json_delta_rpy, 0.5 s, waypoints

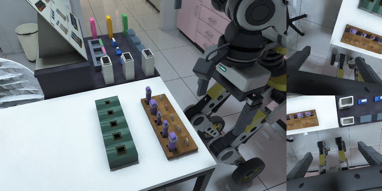R 387 -110 332, 0 0 -100, 0 -100 0, 110. L 473 289 235, 0 0 -100, 0 -100 0, 110. Base. Camera 734 507 541, -28 -69 -67, -92 39 -1

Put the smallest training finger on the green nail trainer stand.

{"right": {"position": {"x": 1.0, "y": -2.0, "z": -0.2}, "rotation": {"roll": 0.1, "pitch": 0.0, "yaw": 0.0}}, "left": {"position": {"x": 1.2, "y": -1.9, "z": 0.0}, "rotation": {"roll": 0.1, "pitch": 0.1, "yaw": 0.0}}, "base": {"forward": 32.9, "left": -3.8, "turn_left": -12.8}}
